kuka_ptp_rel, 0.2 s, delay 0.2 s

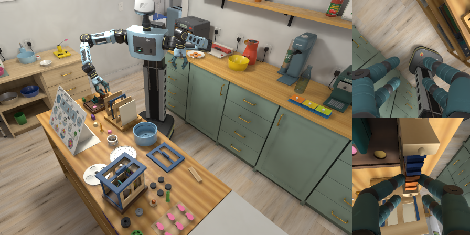R joints 75 69 -96 103 -68 48 44, 466 -208 120, 12 58 -81, -91 38 14, 13, tips 19 -15 131, 19 15 133, -19 25 131, -19 -25 131. L joints 129 79 -98 111 -71 116 -34, 373 366 398, 0 0 -100, 35 -94 0, 33, tips 19 25 131, 19 -25 131, -19 -26 131, -19 26 131. Torso joints 723. Base. Camera 1753 711 1100, -75 -19 -63, -27 96 4

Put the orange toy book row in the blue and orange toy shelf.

R: PTP_REL {A1 0.96, A2 -1.15, A3 -0.64, A4 -0.01, A5 -2.76, A6 1.04, A7 3.02}
R: GRIP(0.0)
L: GRIP(33.6)
